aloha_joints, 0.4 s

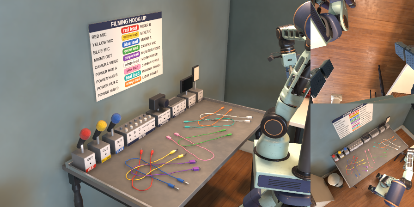R joints 13 -22 -66 109 -31 91 -73, -71 -310 353, -23 12 -97, -1 -99 -12, 138. Torso joints 333. Base. Camera 207 1264 899, 24 -89 -39, -97 -25 -3
[0.230, -0.377, -1.144, 1.903, -0.535, 1.591, -1.274, 1.00, 0.333, 0.000, 0.000, 0.000]

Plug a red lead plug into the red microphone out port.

[0.229, -0.376, -1.144, 1.903, -0.535, 1.591, -1.274, 1.00, 0.333, 0.003, -0.001, -0.021]
